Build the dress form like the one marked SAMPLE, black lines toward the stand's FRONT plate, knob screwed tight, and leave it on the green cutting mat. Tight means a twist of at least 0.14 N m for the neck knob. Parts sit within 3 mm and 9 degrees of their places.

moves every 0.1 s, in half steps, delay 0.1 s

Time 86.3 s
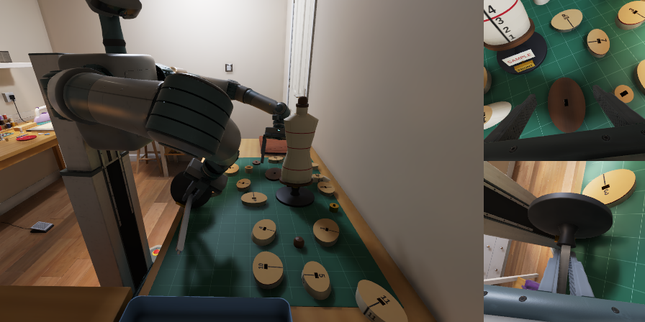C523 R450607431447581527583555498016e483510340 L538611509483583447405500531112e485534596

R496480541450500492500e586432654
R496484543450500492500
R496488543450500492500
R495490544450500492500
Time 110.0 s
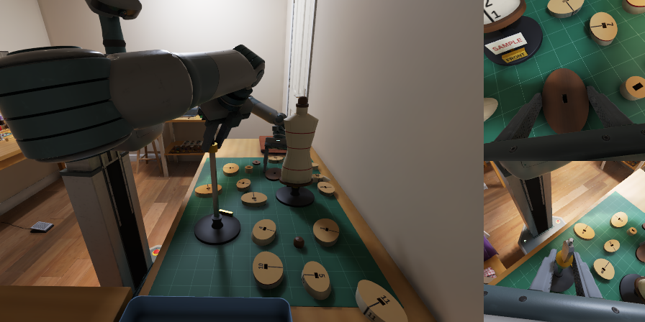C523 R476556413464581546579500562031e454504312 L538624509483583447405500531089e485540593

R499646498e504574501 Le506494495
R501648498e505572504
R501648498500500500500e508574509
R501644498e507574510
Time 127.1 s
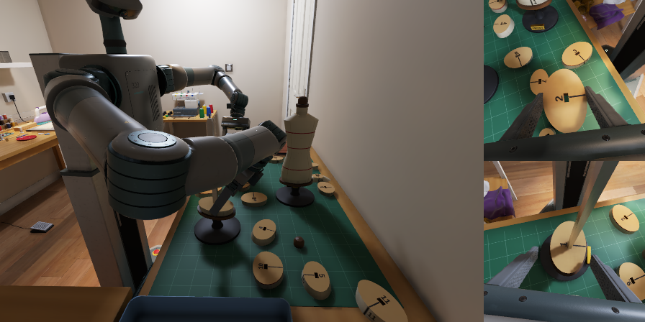C523 R484595405452585524545500590103e465528321 L487594504483583447405500531079e464514614

R544462386490546485500 L490398405498550501500
R538470392487548486500 L490400412500552500500e608446400
R534474397486548485500 L489404418500552500500e602446394
R532480399485546487500 L487406423500552500500e591446393
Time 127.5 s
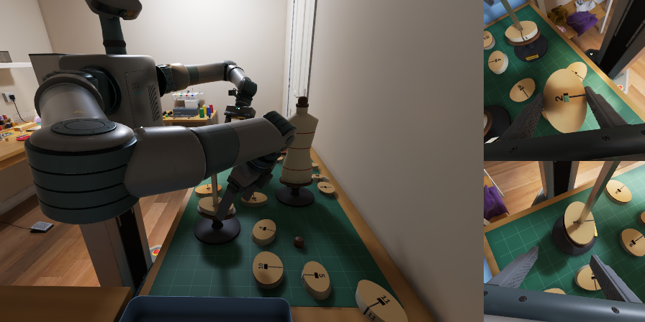C523 R492589388466589530565500576103e452521311 L486578489469583453417500556079e483508600

R531482401483546487500 L484408427498552499500e582450391
R529486400482546489500 L483410428498550499500e574454388
R530486398481546488500 L483410430499550502500e568456387
R531486394478546489500 L485410431499550502500e562454381
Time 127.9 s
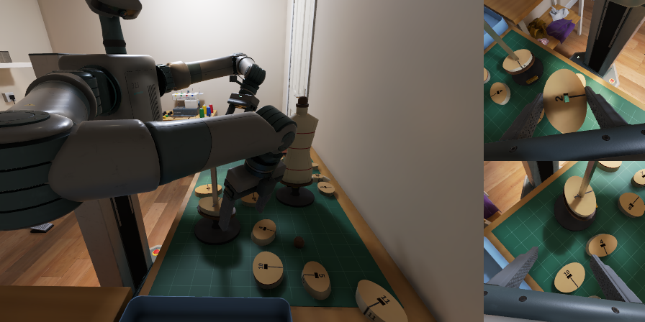C523 R498587372480594529582500557103e441517305 L485564477457583464436500577079e497499584

R530488390478544489500 L484410433500552500500
R531488386478544491500 L482408432500552500500
R531490386479540492500 L481408430500552500500
R526490403481534494500 L480406427500552500500
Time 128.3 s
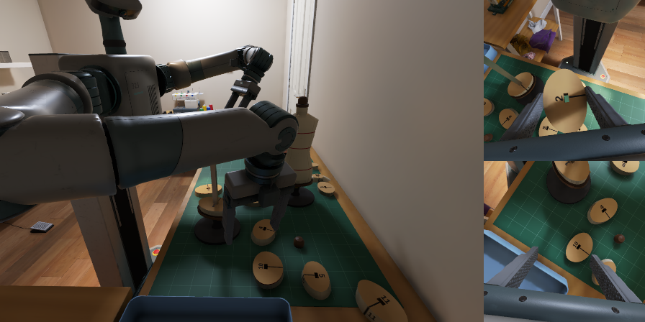C523 R504585353493598521595500533103e432514301 L483548464448583480464500593079e508489560

R519490426485524496500 L479406423498550499500e527450356
R512492458490514497500 L476406418498550499500e519450349
R506494479494508498500 L474406411498550499500e509448340
L472410402500550500500e500454329
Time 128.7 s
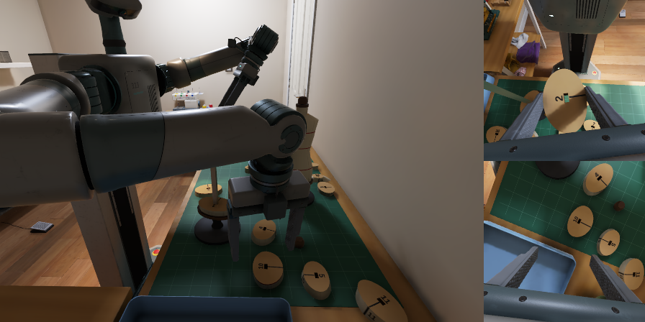C523 R508584342497599515598500520103e431514300 L481535453444583493487500599079e512483543

L473418394500548500500e489458322
L471436383500546500500e481470315
L471454377500542500500e471482314
L473480378498538499500e467498322
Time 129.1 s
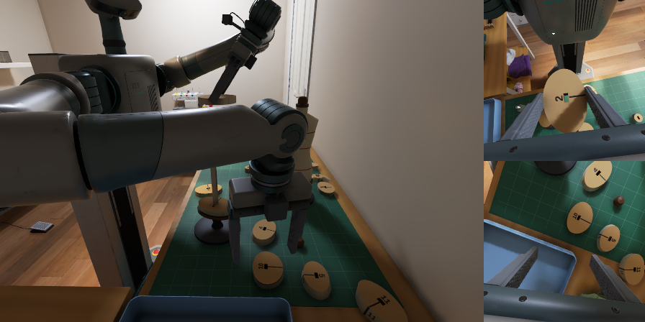C523 R508584340498599514598500519103e431514300 L478522436445583508514500599079e512476515

L478504383498534499500e462512337
L484518406498528499500
L489524430498520499500
L493520458
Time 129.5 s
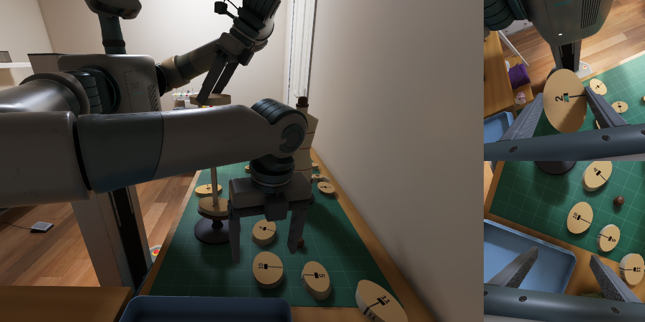C523 R508584340498599514598500519103e431514300 L475520417447583519534500594079e508476489

hold
hold
hold
hold
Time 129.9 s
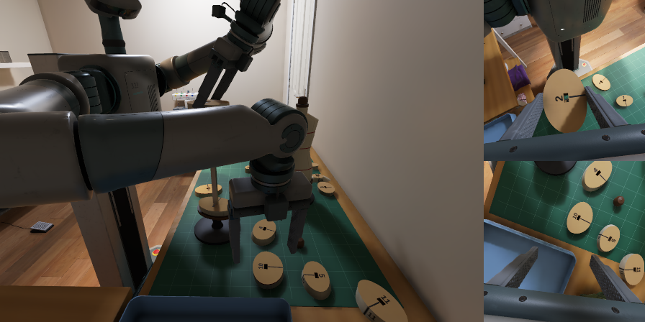C523 R508584341498599513598500519103e431514300 L475523412448583521538500592079e506478482

hold
hold
hold
R498496506 L498498508
hold
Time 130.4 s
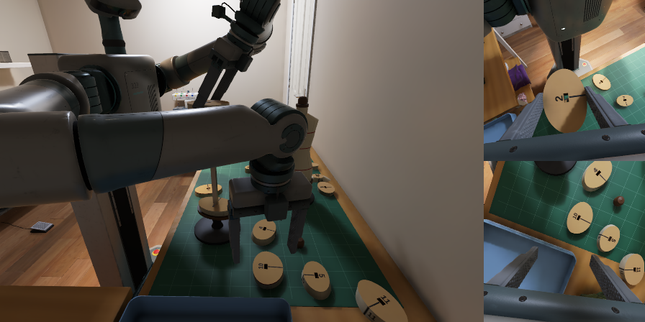C523 R508584341498599514598500519103e431514300 L475523412448583521538500592079e506478482

hold
L496498505500502500500
L497498503
hold
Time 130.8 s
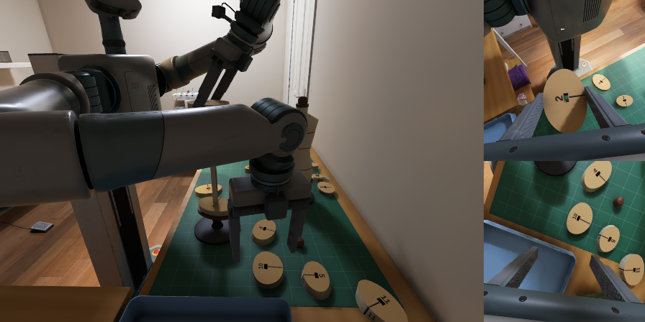C523 R508584341498599514598500519103e431514300 L474523412448583521538500592079e506478483

hold
L499500502
L502504501500498500500
L502512501
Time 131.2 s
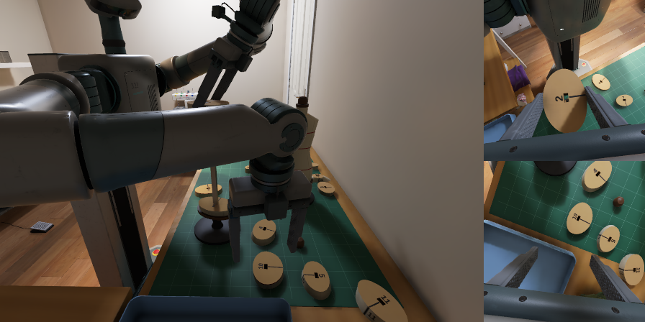C523 R508584341498599514598500519103e431514300 L474523412448583522539500592079e506478482

L499518502
L497524503
L497526503
L497528503
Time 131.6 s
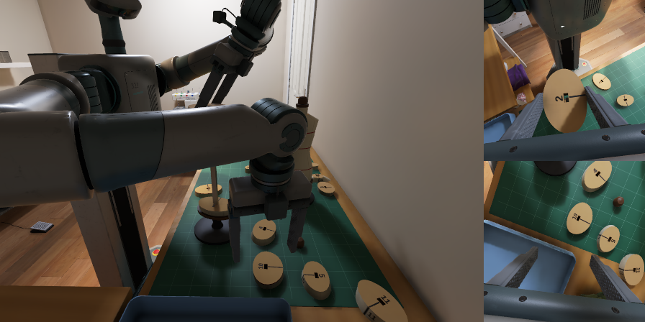C523 R508584341498599514598500519103e431514300 L475527412448583521538500592079e507480482

L499528504
L499532502
L499540502e505520497
L497560503
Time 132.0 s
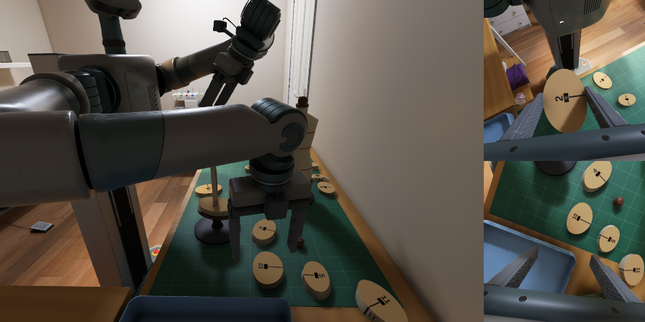C523 R508584341498599514598500519103e431514300 L475531412448583521538500592079e508483483

L497582503
L499606504
L499626502e516576496
L499638502e514580496
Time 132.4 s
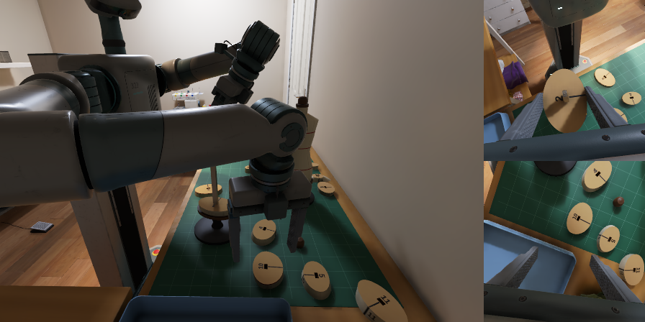C523 R508584341498599514598500519103e431514300 L475544412448583521538500592079e510489483

L497642503e510580493
L499644504
L499644504
L499644502
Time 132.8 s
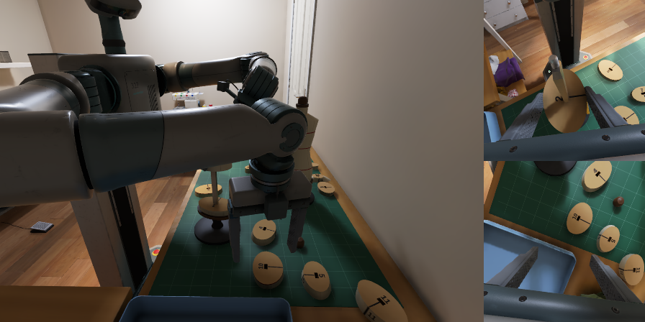C523 R508584341498599514598500519103e431514300 L475570412448583522538500592079e512505482

L498638501
L498624501
L498606501e493564490
L499580504
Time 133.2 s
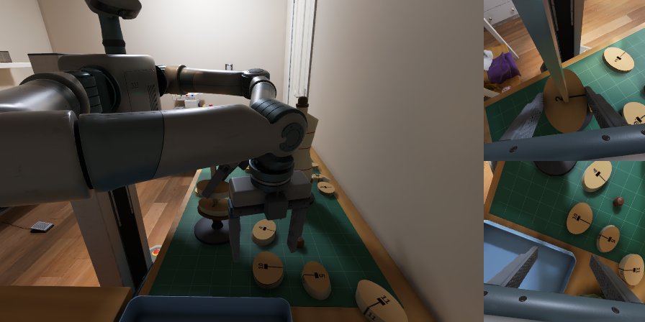C523 R508584341498599514598500519103e431513300 L475591412448583522538500592079e512518481

L499556504
L499532504
hold
hold
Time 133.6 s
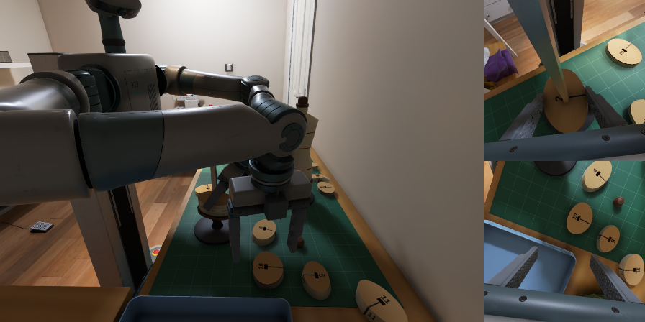C523 R508584341498599514598500519103e431513300 L475598412448583521538500592079e511522481

L498500501
hold
hold
L498500501500500500525
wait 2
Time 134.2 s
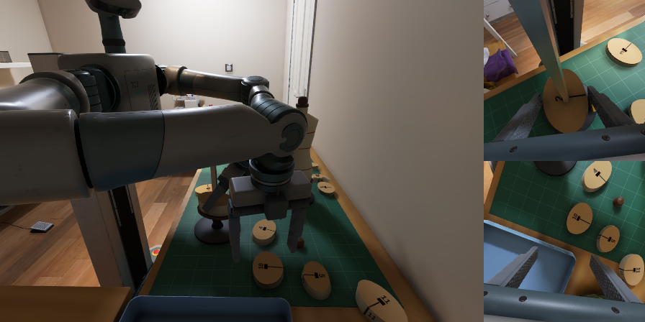C523 R508584341498599514598500519103e431513300 L475598412448583521538500592103e511522480

hold
L504490499
L518480495
L538462490499498498500
L559444490499496498500
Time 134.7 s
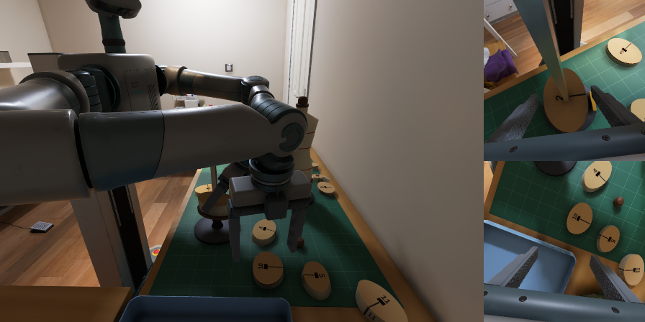C523 R508584341498599514598500519103e431513300 L476597411448583521538500592104e511522480

L571436512499490498500
L573442550497482495500
L559458590498474493500e543460619
L538476621498468493500e545468655
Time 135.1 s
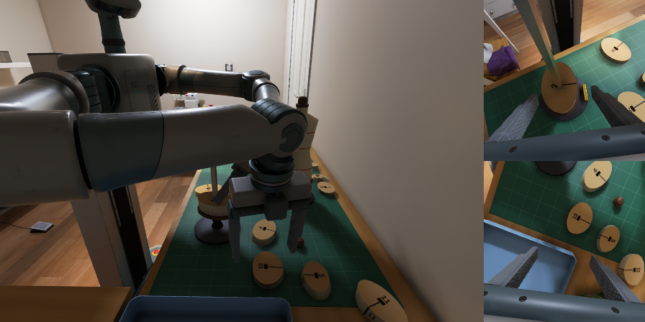C523 R508584341498599514598500519103e431513300 L487588414449584517532500595104e515515489

L511494634498466493500e537478665
L489506638499462496500e527486672
L469518637501460498500e515498669
L453526632499460502500e505508670
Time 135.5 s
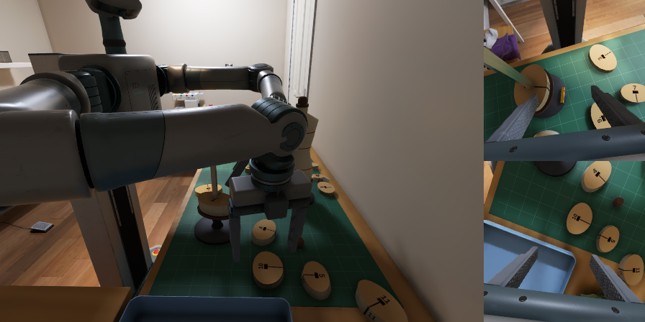C523 R508583341498599514598500519103e431514300 L489587435450586507514500599104e519511517

R499498502 L440534626501462504500e495516659
L429540621500464506500e486522648
L419546612500466506500
L413554604500468508500
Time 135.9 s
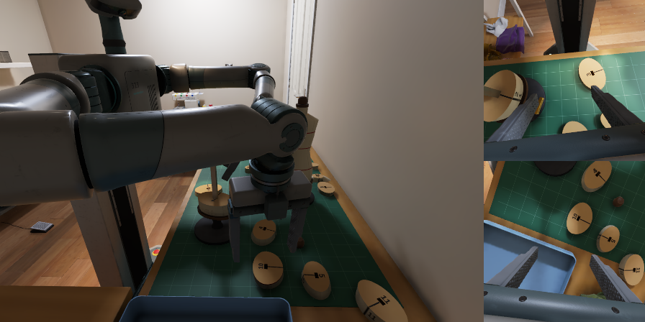C523 R508584341498599514598500519103e431514300 L481592452448586497495501600104e518513536

L411562591500474508500
L414568579500480506500
L428570560501488504500
L448564541e486544533
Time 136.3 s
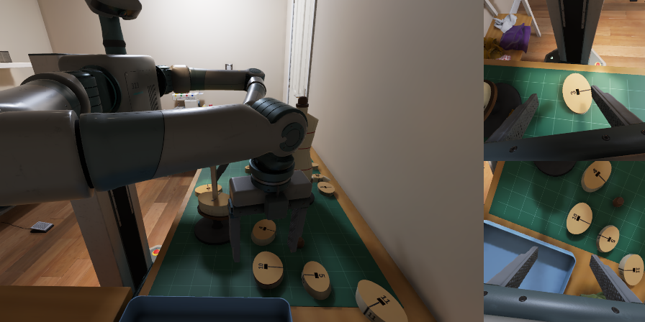C523 R508583341498599514598500519103e431514300 L466603468446584488478500598104e512522557

L469550522e493534510
Le498518501
hold
L497504503
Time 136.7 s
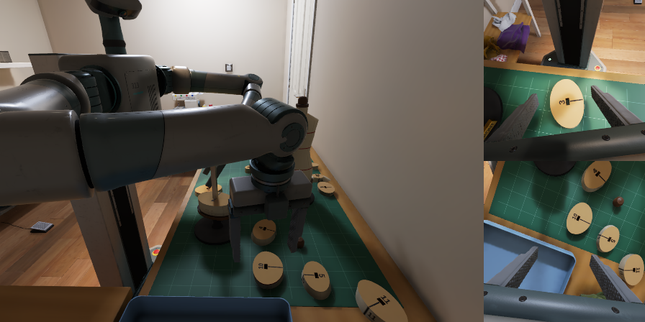C523 R509584341498599514598500519103e431514300 L461610471446583487477500597104e511526558

hold
hold
hold
R500498515500504500500 L500518500
R502500528498508499500 L502536501
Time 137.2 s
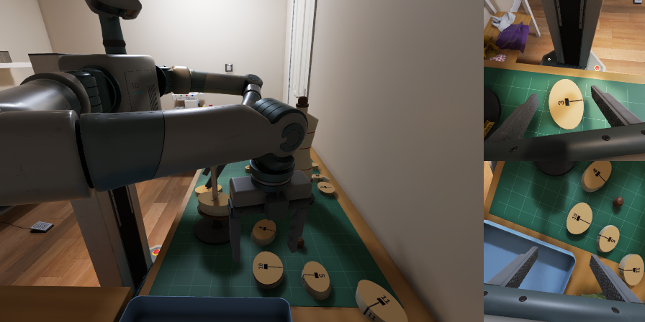C523 R509584341498599514598500519103e431514300 L461611471446583487477500597104e511526558

R506502537494520500500 L500554500
R509504542492532500500 L500560500
R510504543488542499500 L500554500e498532493
R512504543487548500497 L499542502498500499489e498522493
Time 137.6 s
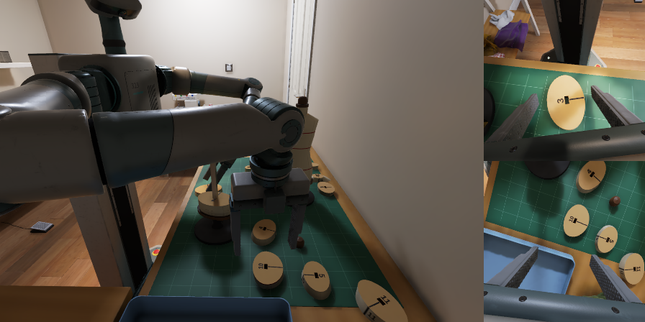C523 R509584345499599511599500510103e433514301 L461618471446583487477500597104e511531557

R512504543487550500500 L499526502e499512496
R513506541487550502500e549494518 L499514502500500500460
R511506541487550502500e550494521 L498504501500500500460
R510506538487550502500e553494524 L498502501500500500490
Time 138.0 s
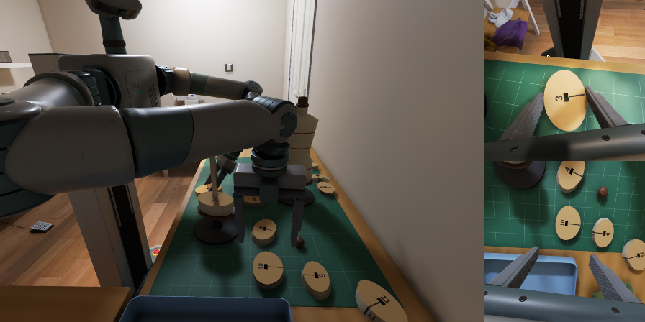C523 R511585353501600504598500480100e441513304 L461623471446583487477500597079e511533556

R510504536486552504500 L498502501500500500490
R509504534488552505500 L498498501500500500490
R509504534488552507500 L498486501
R507504533490552507500 L498466501
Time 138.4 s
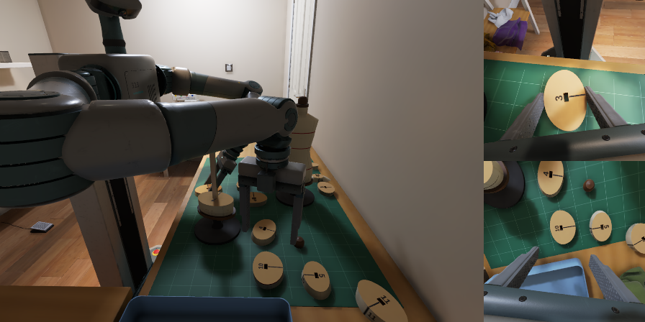C523 R513586358499600497590500457100e447513307 L461623471445583487477500597079e511533556

R508504531490552507500 L499434496501504498500
R506504531490552507500 L497406489501508498500
R504504530489550509500 L497384474501512498500
R504506530491550510500 L494372463500516500500e523420450
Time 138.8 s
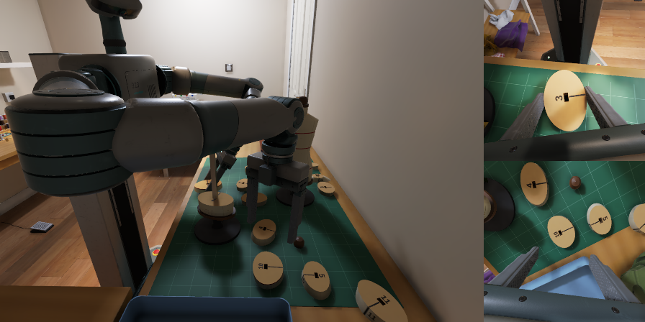C523 R514588363492599492572500430100e457513313 L461613470446583488479500598079e512526555

R504506530493552510500e549500533 L495366453500520500500
R502506530493552510500 L495364446500522500500
R502504528493552510500 L493364444500524500500
R502504530495550511500 L495364444500526500500
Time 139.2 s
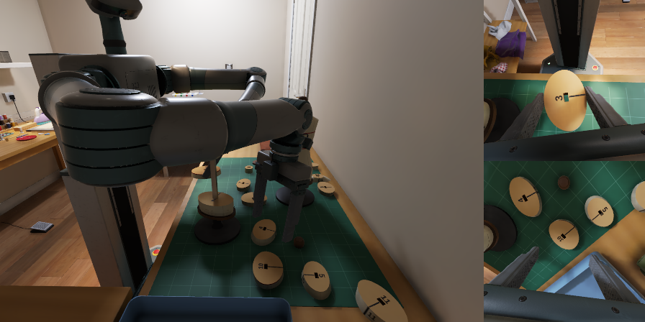C523 R515589368484598491550500413100e463513318 L461592462446584494489500599079e516512544

R502504530496550513500 L497364445500528500500e508420417
R501504532496552513500 L500364444500530500500e504422416
R501504532496552513500 L502364444500530500500e499426412
R501504532499552512500 L501364446499530502500e494428415
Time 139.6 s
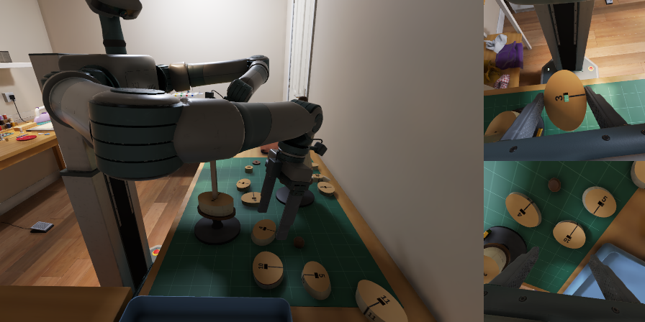C523 R515590371476597493527500404100e467514322 L461574454446584502503500600079e518502534

R501504532499550512500 L505364447499530502500e490430420
R501504532500550513500 L507364448499530502500e486430421
R501506532500552513500 L509364448499528502500e482434420
R501506534503552511500 L513364448499526502500e477434420
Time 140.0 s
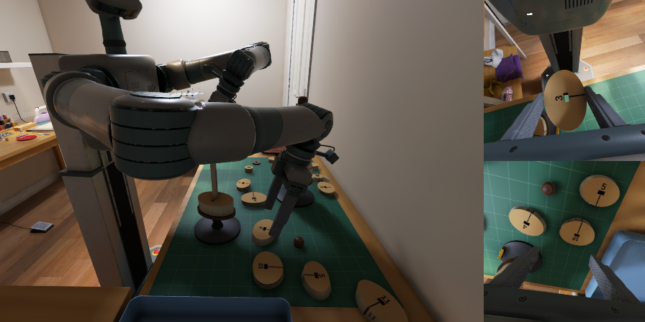C523 R516591377467594501495500400100e471516325 L463550444447584511521500598079e516487518

R501506534503552511500 L516366444499524502500e474438419
R501506534503552511500 L522372438500522500500e470442416
R501506534505552512500 L528384425502518501500e466452403
R503506534505552512500 L535404410500514500500e463464391
